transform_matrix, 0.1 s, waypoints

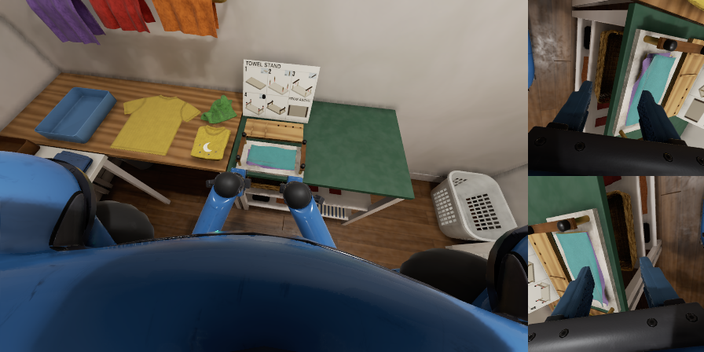R 374 -61 165, 47 -1 -88, -88 2 -47, 60. L 377 136 165, 47 -1 -88, 88 -2 47, 60. Base. Head 8 64. Camera 94 9 824, 43 6 -90, 14 -99 0
right matrix: -0.018 -0.883 0.470 0.374 -1.000 0.017 -0.006 -0.061 -0.003 -0.470 -0.883 0.165; gripper: 0.060
left matrix: 0.020 0.885 0.466 0.377 1.000 -0.018 -0.010 0.136 0.000 0.466 -0.885 0.165; gripper: 0.060
base: 0.000 0.000 0.000
head: 0.139 1.119

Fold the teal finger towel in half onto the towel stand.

right matrix: -0.019 -0.879 0.477 0.372 -1.000 0.020 -0.004 -0.060 -0.006 -0.477 -0.879 0.165
left matrix: 0.021 0.881 0.474 0.375 1.000 -0.018 -0.011 0.136 -0.002 0.474 -0.881 0.165
base: -0.001 0.000 0.000
head: 0.143 1.116
